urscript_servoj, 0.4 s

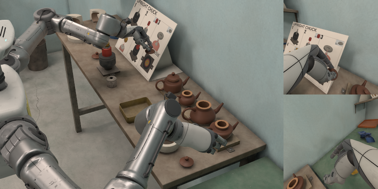R joints 39 93 -18 120 -124 72 -58, 612 -401 1032, 66 35 -67, 48 -88 1, 37, tips 13 14 134, 16 87 136, 7 47 80, -11 43 71. L joints 76 73 -66 123 43 -75 135, 713 243 1034, 50 -43 -76, -68 -73 -4, 2, tips 16 -36 134, 18 -62 135, 7 -48 68, -11 -46 60. Torso joints 578. Base. Camera 81 -1075 1766, 34 76 -56, 91 -42 -3
servoj([0.6847, 1.6283, -0.3206, 2.0857, -2.1720, 1.2511, -1.0138]) # right
rq_move(163) # right
set_thumb([0.013, 0.014, 0.134]) # right
set_index([0.016, 0.087, 0.136]) # right
set_middle([0.007, 0.047, 0.080]) # right
set_ring([-0.011, 0.043, 0.071]) # right
servoj([1.3238, 1.2737, -1.1540, 2.1416, 0.7531, -1.3156, 2.3478]) # left
rq_move(249) # left
set_thumb([0.016, -0.036, 0.134]) # left
set_index([0.018, -0.062, 0.135]) # left
set_middle([0.007, -0.048, 0.068]) # left
set_ring([-0.011, -0.046, 0.060]) # left
set_torso([0.578])
set_base([0.000, 0.000, 0.0000])

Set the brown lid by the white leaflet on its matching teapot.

servoj([0.6836, 1.6302, -0.3196, 2.0854, -2.1697, 1.2486, -1.0142]) # right
set_thumb([0.012, 0.013, 0.134]) # right
set_index([0.016, 0.088, 0.136]) # right
set_ring([-0.011, 0.043, 0.070]) # right
servoj([1.3987, 1.0742, -1.1971, 2.0564, 0.7497, -1.3121, 2.3073]) # left
rq_move(255) # left
set_thumb([0.017, -0.049, 0.130]) # left
set_index([0.019, -0.051, 0.132]) # left
set_ring([-0.011, -0.046, 0.061]) # left
set_base([0.000, 0.000, -0.0001])
